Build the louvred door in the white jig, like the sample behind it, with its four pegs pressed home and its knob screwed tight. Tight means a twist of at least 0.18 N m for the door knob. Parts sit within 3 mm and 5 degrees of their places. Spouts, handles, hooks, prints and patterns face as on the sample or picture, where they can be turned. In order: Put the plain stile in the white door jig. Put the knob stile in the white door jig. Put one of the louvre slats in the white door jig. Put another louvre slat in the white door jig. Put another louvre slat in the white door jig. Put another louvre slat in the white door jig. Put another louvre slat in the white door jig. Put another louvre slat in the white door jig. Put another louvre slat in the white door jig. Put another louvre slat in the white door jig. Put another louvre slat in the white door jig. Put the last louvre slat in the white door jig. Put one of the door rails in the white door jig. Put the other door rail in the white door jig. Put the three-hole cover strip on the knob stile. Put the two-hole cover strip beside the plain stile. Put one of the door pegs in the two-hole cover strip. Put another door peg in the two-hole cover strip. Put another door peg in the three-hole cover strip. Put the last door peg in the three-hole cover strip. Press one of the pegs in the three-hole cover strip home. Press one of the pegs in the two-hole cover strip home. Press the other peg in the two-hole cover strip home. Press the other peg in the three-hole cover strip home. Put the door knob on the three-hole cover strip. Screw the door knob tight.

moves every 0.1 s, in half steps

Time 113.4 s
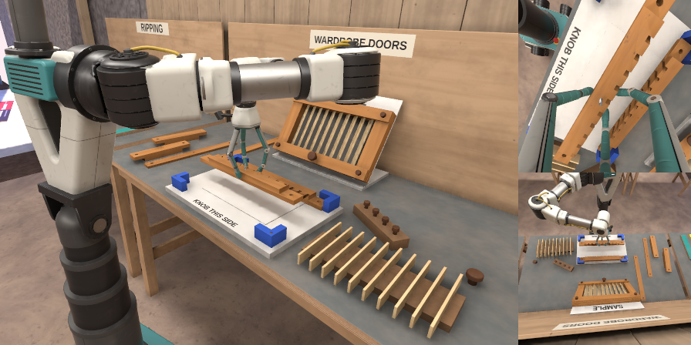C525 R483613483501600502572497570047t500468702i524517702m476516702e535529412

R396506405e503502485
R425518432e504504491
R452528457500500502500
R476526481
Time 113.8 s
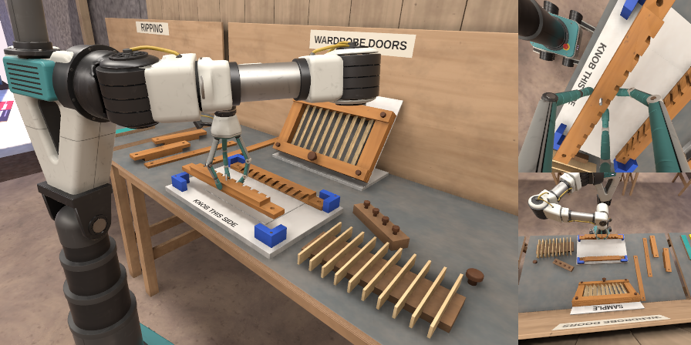C525 R472616473501600503572497570047t500468702i524517702m476516702e535529412

hold
hold
R496498499498500500500
R498498498
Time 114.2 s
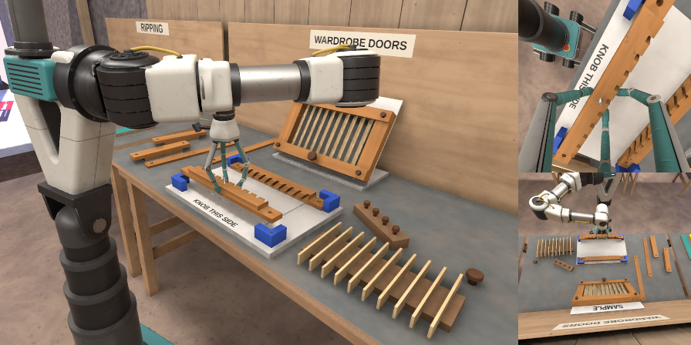C525 R471618472500600502572498570047t500468702i524517702m476516702e535530412

hold
R498500498
R498504498
R498512498
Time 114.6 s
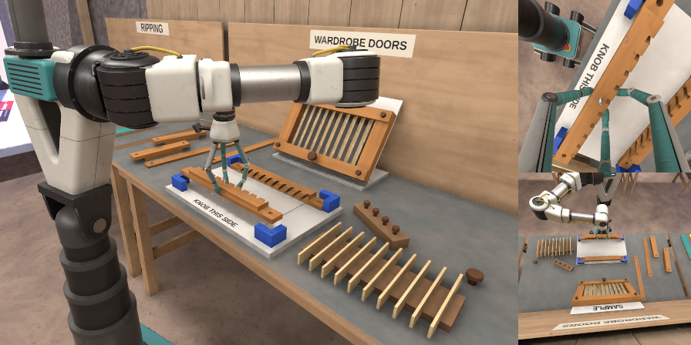C525 R471619472500600502572498570047t500468702i524517702m476516702e535531412

R498524498
R498532498
R498540500
R496540499
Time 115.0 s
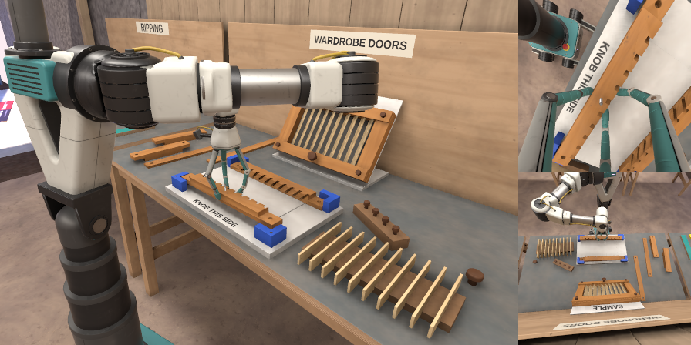C525 R471624472500600502572499570047t500468702i524517703m476516702e535533412

R495534497
R495526495
R495522497
R495516497
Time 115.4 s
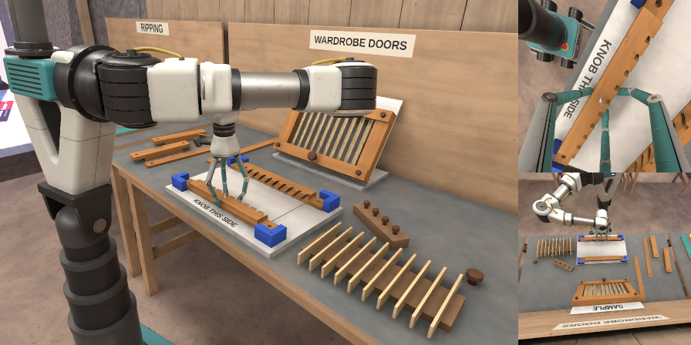C525 R471629471500600502572498570048t500468702i525517703m476516702e535536413

hold
hold
hold
hold
Rt500488500i512507500m488507500
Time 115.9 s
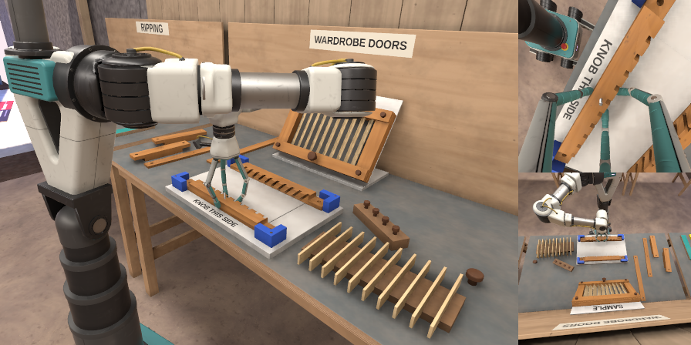C525 R471630471500600502572498570048t500468702i525517703m475516702e535537413

Rt500488499i513507500m487507500
Rt500488499i513508500m487508500
R498500500t500499499i504502499m495503499
Rt500507499i498498498m501499498
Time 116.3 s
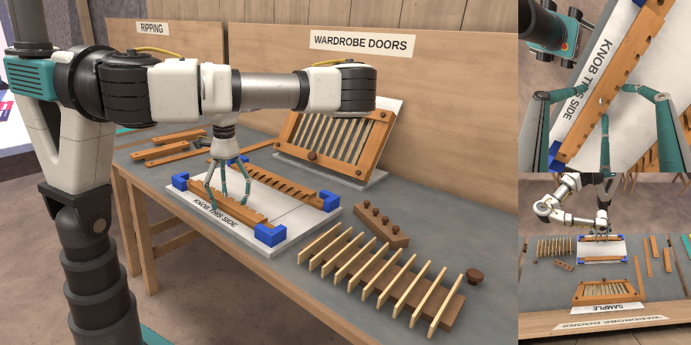C525 R471630471500600502572498570077t500456701i539524702m461524702e535537413

Rt500509499i496496498m504497498
Rt500507499i497497498
Rm501498499
hold
hold
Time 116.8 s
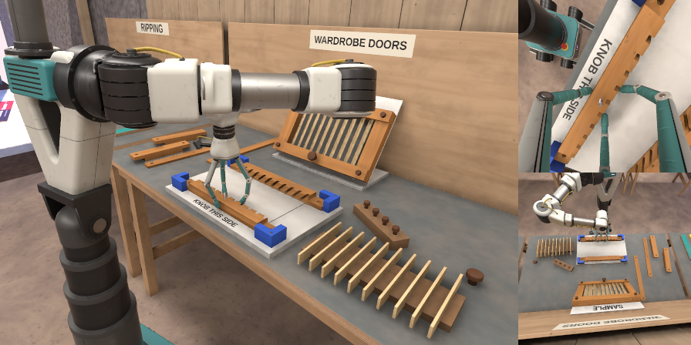C525 R471630471500600502572499570064t500466700i534520700m465520700e535537413

hold
hold
R498498500
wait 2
Rt500492500i502501500m498501500
Rt500488500
Rt500492500i502501500
Rt500501500
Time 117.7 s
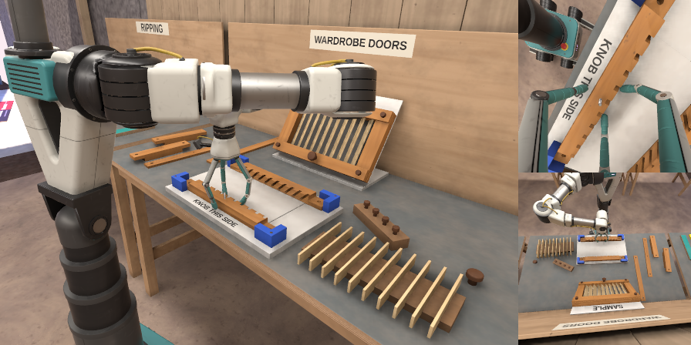C525 R471630471500600502572498570073t500455700i536521700m464521699e535537413

hold
hold
Rt500501500
Rt500501500
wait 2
R498476500t500506500i495497500m505497500
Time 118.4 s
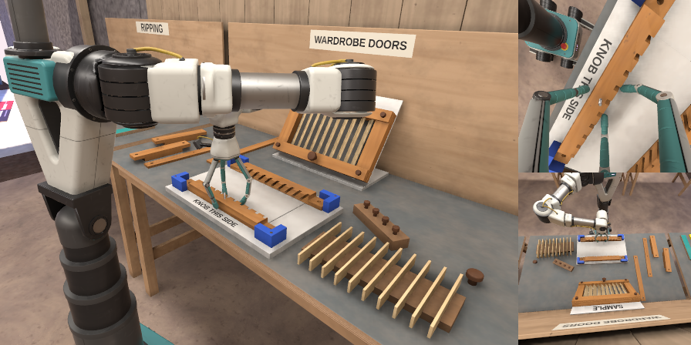C525 R471630471500600502572498570070t500460700i536521700m464521699e535537413

R501454496500502500500t500511500i490494500m510495500
R525436481500518500500t500513500i490494500m511494500
R551432461500538500500t500502500i489494500m511494500
R579450439500558500500t500496500i489494500m510494500e510478361
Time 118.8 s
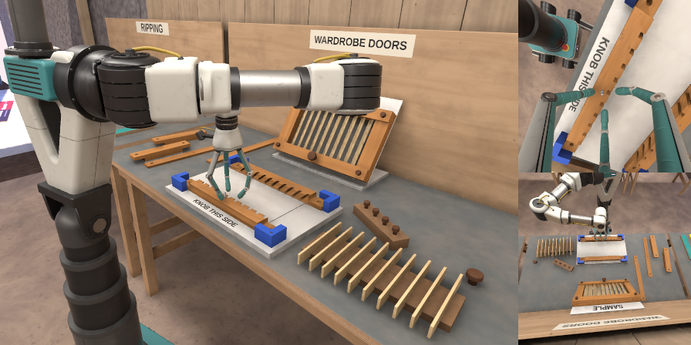C525 R474622469500600502577499564045t500471700i525515700m475514700e536533407

R597470425500570500500i489494500m510494500e503488336
R603488417498574500500t500508499i498498499m502499499e492498332
R607496416498578500500t500504500i499499500m501499500e480506335
R609498416498578500500t500507500i498499500m502499500e469508341
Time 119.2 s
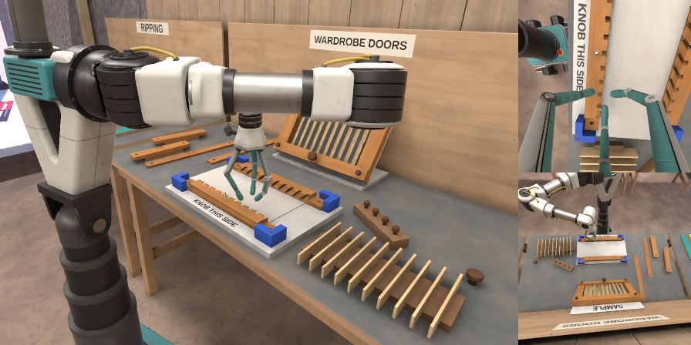C525 R491619457500600502596499528033t500473699i518510699m482510699e536532381

R609498416498578500500t500508500
R607498416498578500500t500503499i497499499m502499499
R607498416498578500500t500506498i492495497m508495497
R607498416500578500500t500504500i500499500m501500500
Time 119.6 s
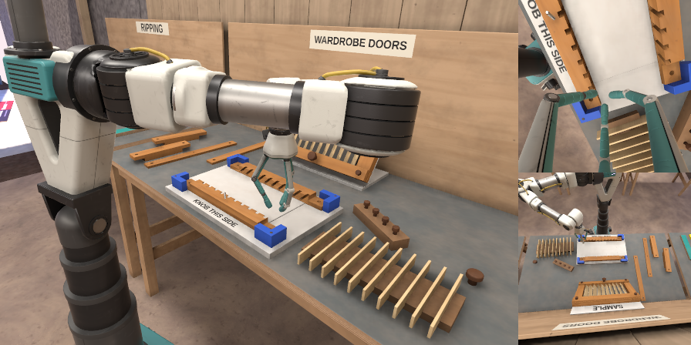C525 R509619444500600501599500485022t500478699i513508698m487508698e529534358

R609498414500578500500t500503501i502501501m499501501
R607502416500578500500t500502501
R602508420498574498500t500502499i497498499m503498499
R577524439498556498500t500502500i501500500m499500500
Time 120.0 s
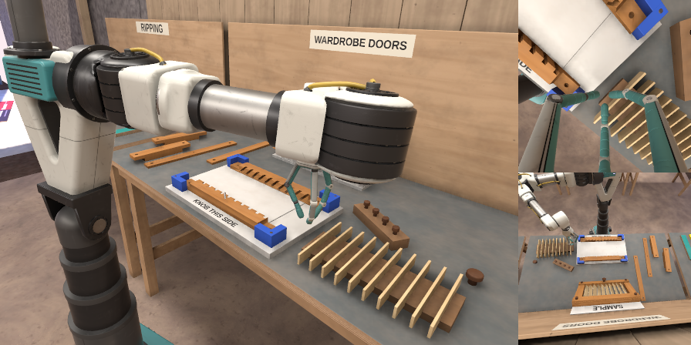C525 R527620430499600501583501444020t500483699i514508699m487508699e521534342

R547534462500536498500e482506473
R521530483e491508488
R507518494
hold
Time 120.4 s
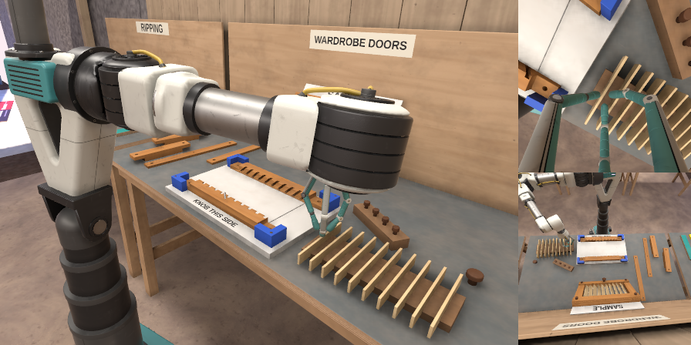C525 R533625426500600501573501432021t500483699i515508699m485508699e519535339

hold
R498498498500500500500
hold
hold
R496510501
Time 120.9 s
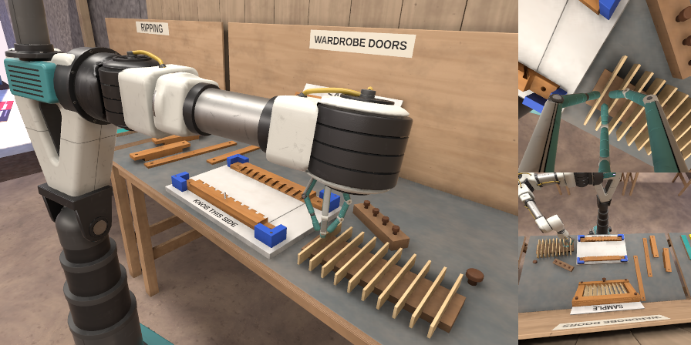C525 R534625425500600501573501432021t500483699i515508699m485508699e519535339

R496522501498500500500
R496534501
R496536501
R496526501
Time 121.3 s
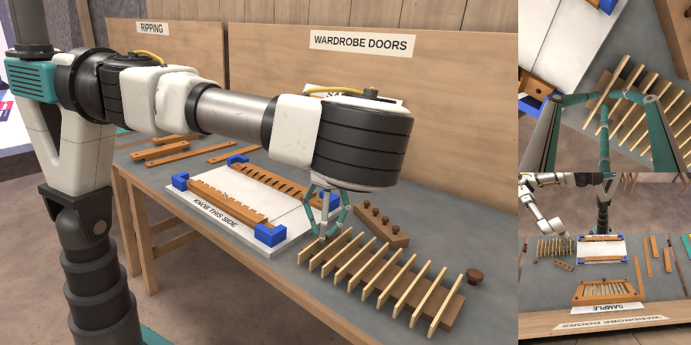C525 R534629426499600500573500432021t500483699i515508699m485508699e520536340

R496514501
hold
hold
hold
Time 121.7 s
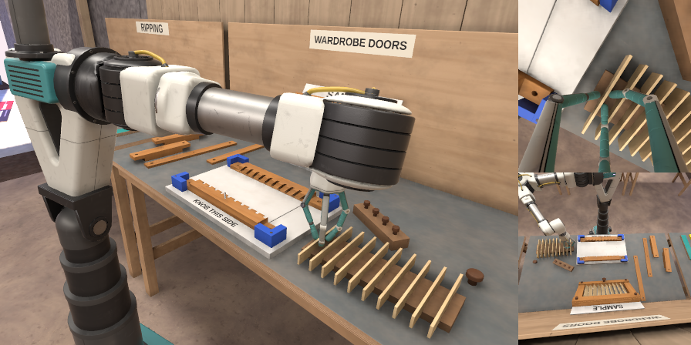C525 R533632426499600500573500432021t500483699i515508699m485508699e520536341

hold
Rt500502501i497499501m502499501
hold
Rt500503501
Rt500504499i497498500m503498500
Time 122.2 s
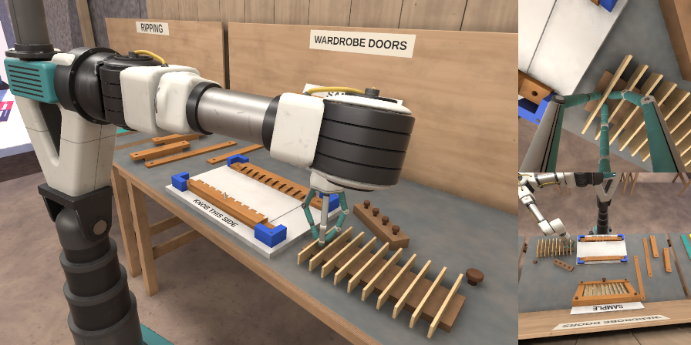C525 R533632426499600500573500432016t500486701i512507700m487507700e520536341

Rt500505499i496498500m503498500
Rt500504499m503498500
Rt500504500i497498500m504498500
Ri496497499
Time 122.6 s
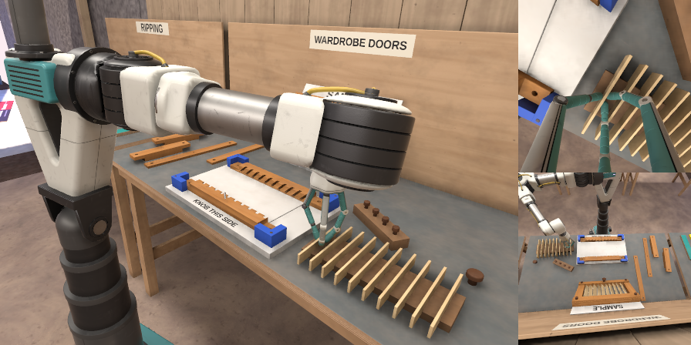C525 R533632426499600500573500432009t500490700i509506700m491506700e520536341

Rt500504499i496495498m504497499
Rt500505498m504496498
Rt500506498i498495498m504495498
Ri499495498m503495498
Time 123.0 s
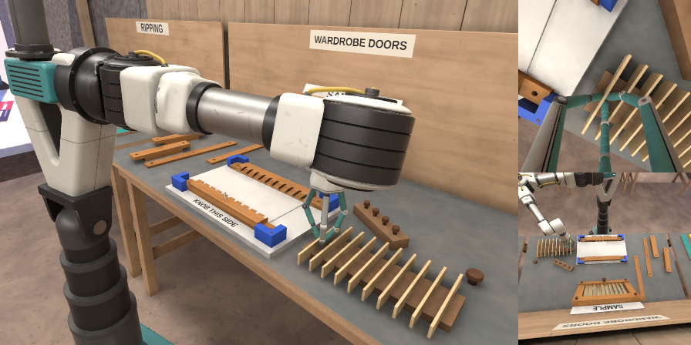C525 R533632426500600500573500432006t500490700i507505700m493505700e520536341

Rt500506498
hold
R498484498
R498462498
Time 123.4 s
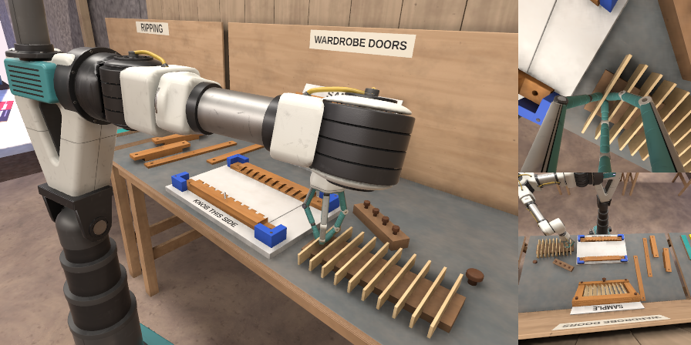C525 R533631426499600500573500432006t500490700i507505699m493505699e520536341

R491432508502502502500
R482404520503502504500
R463406547508502509500
R439432578516502517500
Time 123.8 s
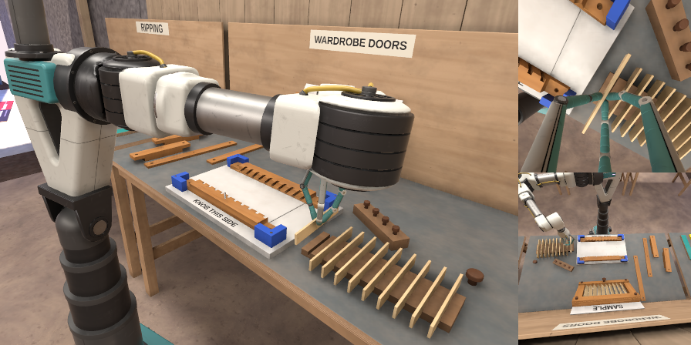C525 R530618430497600503572504431006t500490700i507504699m493505699e520535340

R420464605521502522500
R409488621526502527500
R402498629528502527500
R400502629528504529500e535498562
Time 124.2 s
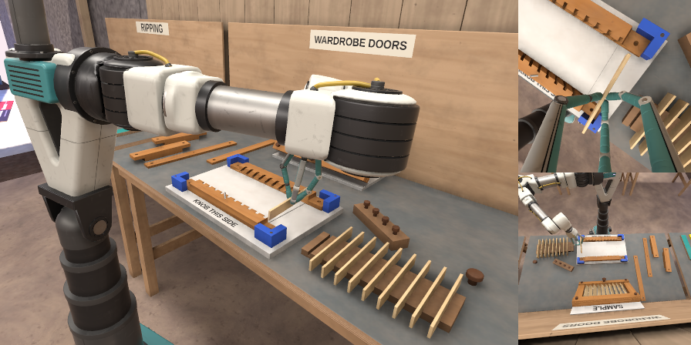C525 R517615447485598514570521432006t500490700i507504699m493505699e525535349

R398504629528504529500e534498566
R400504629528504529500e532496567
R400506629530504526500e530502574
R400506629530504526500
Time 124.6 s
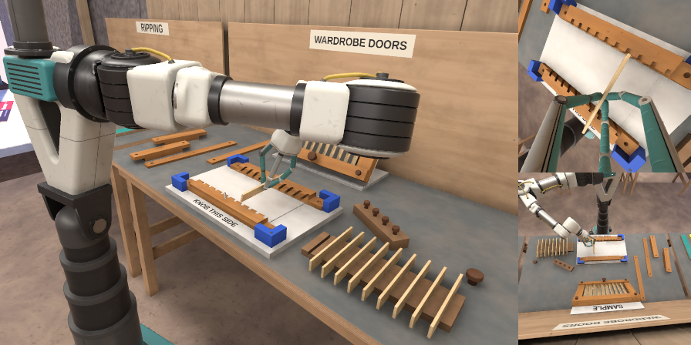C525 R498616472468590531563544436006t500490700i507504699m493505699e531535361

R400506629530504526500
R398506627530504526500
R400506627530504526500
R401508625530504526500
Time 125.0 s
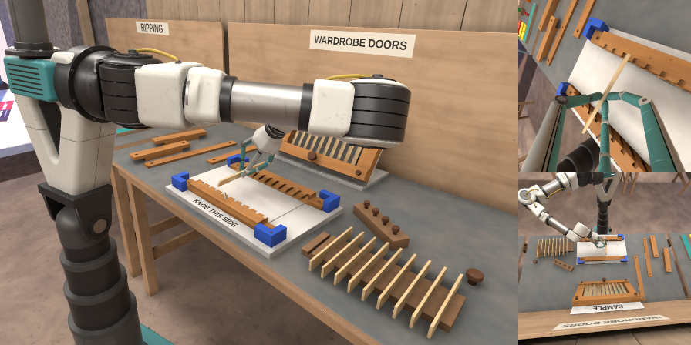C525 R481617494456578545553562443006t500490700i507504699m493505699e535537376

R416518607525504523500e508540580
R439530578520502516500
R463532547512502510500
R480524521
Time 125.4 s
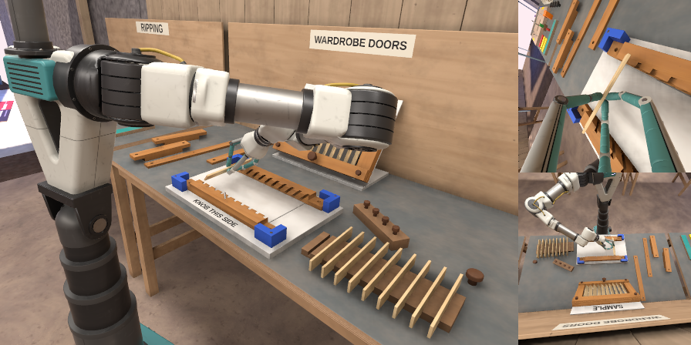C525 R471620507450569552547572449006t500490700i507504699m493505699e536543389

R491510506
hold
hold
R498502498507500503500
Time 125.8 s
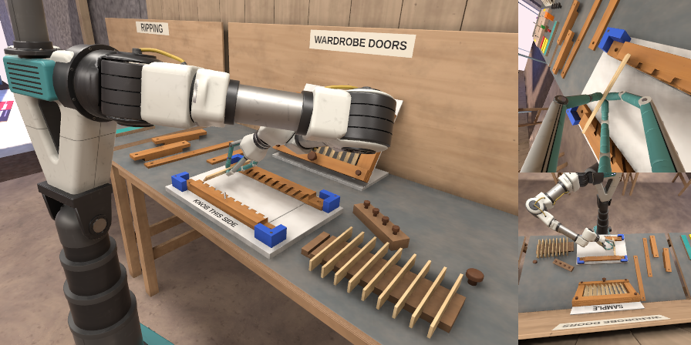C525 R470621507450568553546573450006t500490700i507504699m493505699e536544389

R500506498509500504500
R499510496509500504500
R499508496506500501500
R495508497
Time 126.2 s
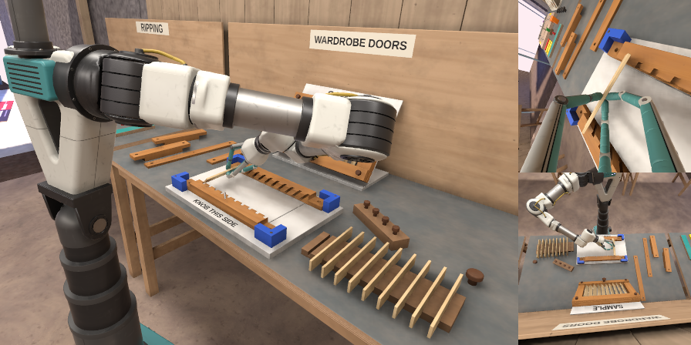C525 R471623507448565556545576453006t500490700i507504699m493505699e535547387

R493504497502500500500
R493504497500500502500
R494502499498500502500
R496502501496500503500
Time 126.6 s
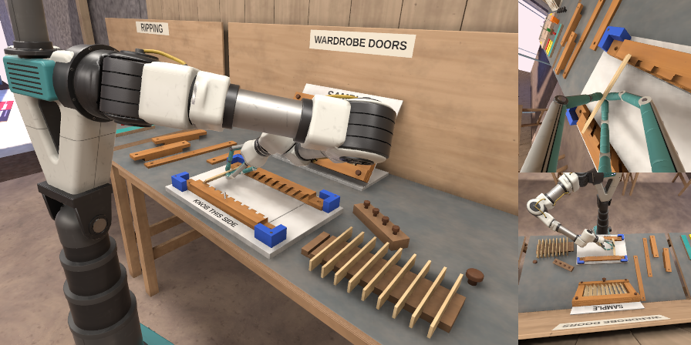C525 R470624507448564556544576453006t500490700i507504699m493505699e535548387

R496502501496500503500
R496502501496500503500
R496502503
R495504505
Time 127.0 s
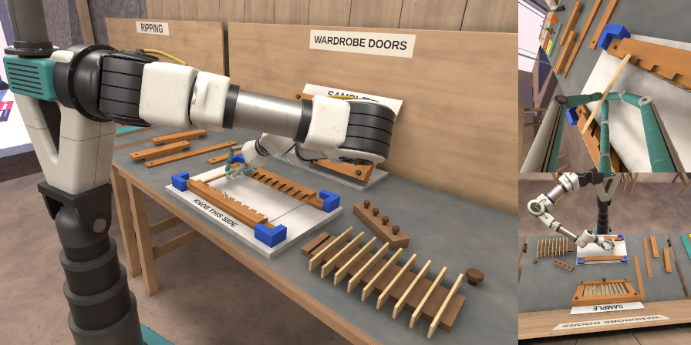C525 R470625507447565555543576452006t500490700i507504699m493505699e535549387

R493506508
R488510511
R484514513500498500500
R482518514
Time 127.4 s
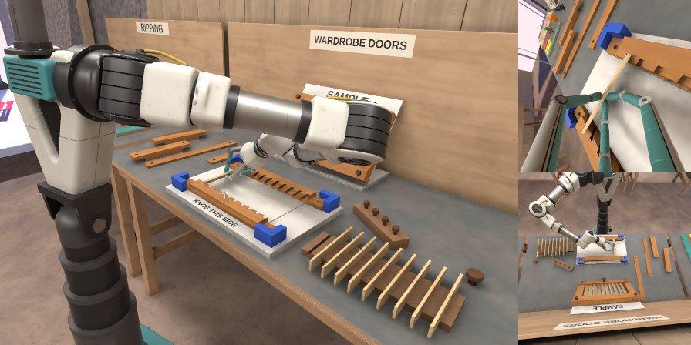C525 R468627509446565554543576452005t500490700i507504699m493505699e535550390

R483518516
R484516513
R486512511
R489508508
